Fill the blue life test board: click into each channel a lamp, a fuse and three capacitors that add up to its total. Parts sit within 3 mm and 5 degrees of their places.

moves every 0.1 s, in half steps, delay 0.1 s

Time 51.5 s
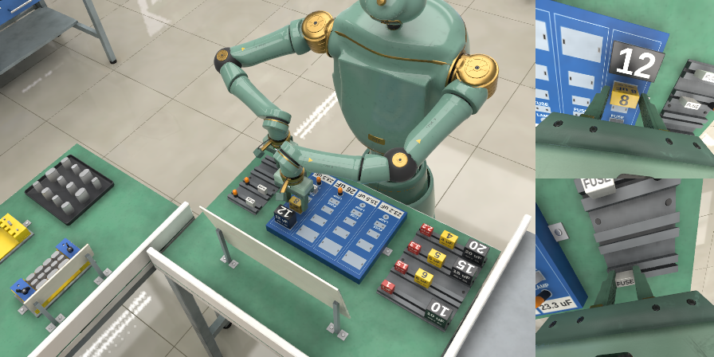C550 R473832535501600501422500562029e436763594 L484823489501600501421500561052e555768475

R517444484 L527418488
R533446464 L555444471
R549454447 L581484457
R560466434 L604510445e597516431
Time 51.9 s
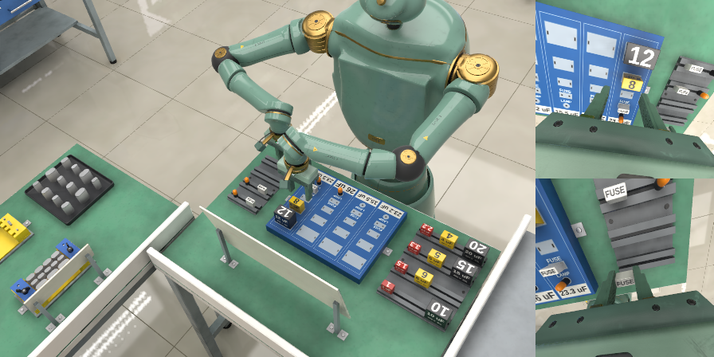C550 R477821531501600501422500562029e435759588 L490809486500600500421500561052e559761467

R565476430 L619520439499500498491e613524436
R567482431 L626522438e624522444
R567486431 L626522438e628518455
R568488428 L626524438e632518467
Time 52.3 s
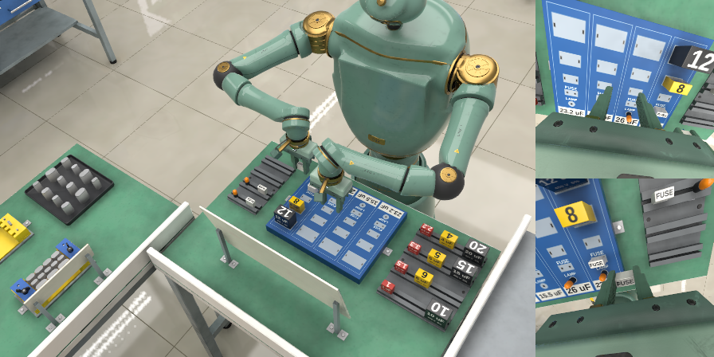C550 R490816516501600502422499562029e439757565 L513812474500600500421500561043e582764453

R566490429 L625524436e632514480
R562496433 L625524436e634510493
R557508441 L626524438e633506504
R545528453 L624526439e629504513
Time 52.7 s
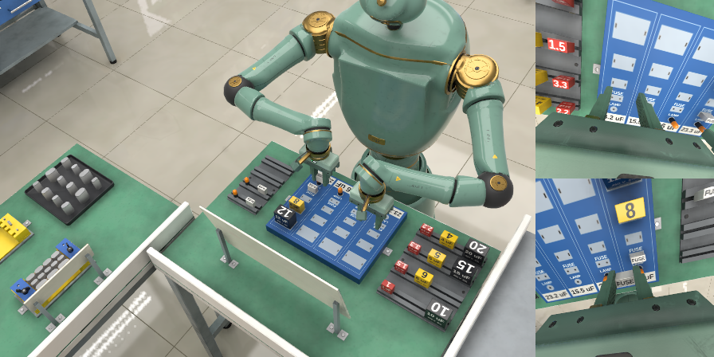C550 R504814501501600502422499562029e449756546 L539817461500600500421500561043e610768449

R531542468 L615524444
R512540485 L586522457
R503528496 L554516474
R498516501 L525510487
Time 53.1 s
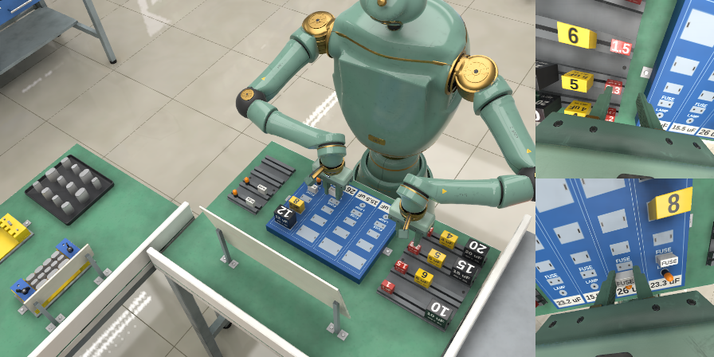C550 R511821493501600502422499562029e456762539 L562822450500600501421500562043e634768452

hold
R500500500
hold
hold
